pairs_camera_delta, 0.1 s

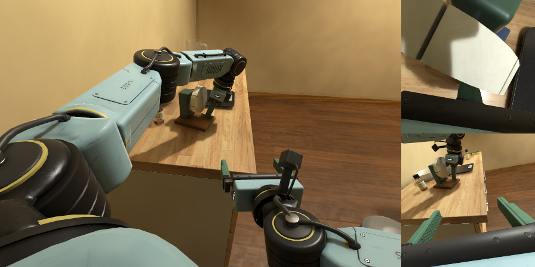R 112 71 442, -2 -33 94, 100 -2 1, 110. L 31 -77 754, -33 73 60, 20 -57 80, 0. Camera 399, 0 -82 -57

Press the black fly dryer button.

R: position x=+0 y=+0 z=+0 rotation rx=-0.1 ry=+0.0 rz=+0.0 grip=+1 | L: position x=+2 y=-8 z=-7 grip=+40
